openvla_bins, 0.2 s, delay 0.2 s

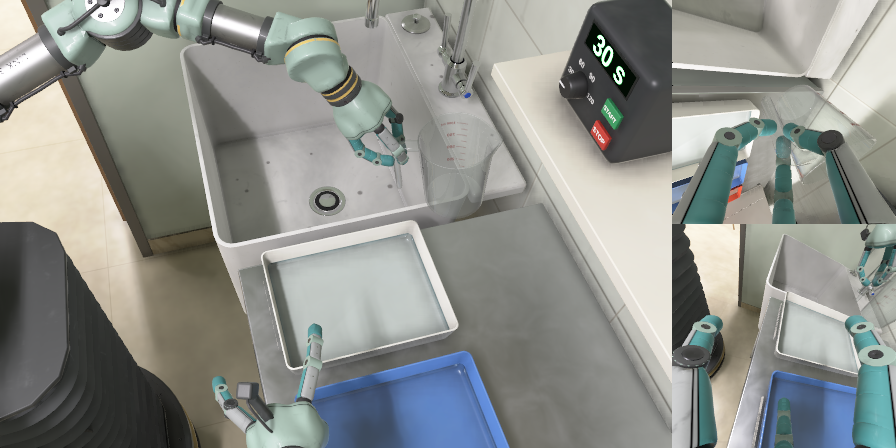R -69 206 823, -13 -38 91, 99 -3 13, 142, tips 0 -82 147, 71 41 147, -71 41 147. L 101 -115 1032, 57 55 61, 45 -83 32, 8, tips 0 7 146, 15 -9 147, -9 -6 146. Camera 1255, 1 -57 -82

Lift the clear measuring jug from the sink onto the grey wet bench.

128 128 128 128 128 128 255 128 128 128 128 128 128 128 128 128 141 148 124 128 126 125 0 128 128 128 128 128 128 128 128 128
